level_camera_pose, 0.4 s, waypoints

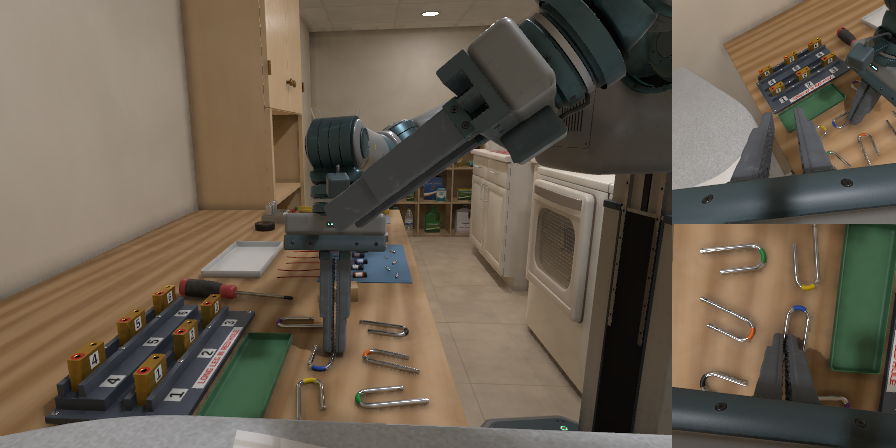R -6 270 514, -3 97 -25, -99 0 13, 4. L 13 66 350, -73 61 30, 46 12 88, 26. Camera 285, 0 22 98, 100 2 0
R498568378497597475401500513004 L503516338427561530546512588026

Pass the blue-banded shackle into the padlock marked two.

R496551386488593466401491512000 L497517356443570542555495583026
